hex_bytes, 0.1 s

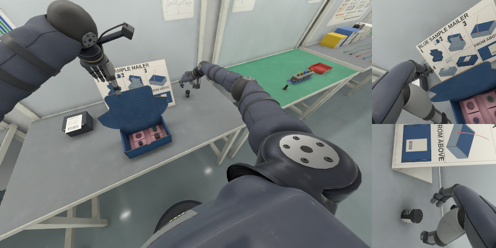R 15 521 762, 10 90 43, -97 0 23, 61, tips 15 8 125, 24 85 126, 6 85 125, -10 40 66, -21 39 59. L -262 264 395, 0 100 0, 56 0 -83, 96, tips 15 12 123, 21 -106 124, 4 -106 125, -13 -107 122, -28 -104 102. Base. Camera 1420, 0 78 63, 100 0 0

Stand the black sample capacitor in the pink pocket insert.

7EE7FE80D8067ED8125CD800800800800800800800800800800800800800800800800800800800800800000800800800800800800800800800800800800800800800800800800
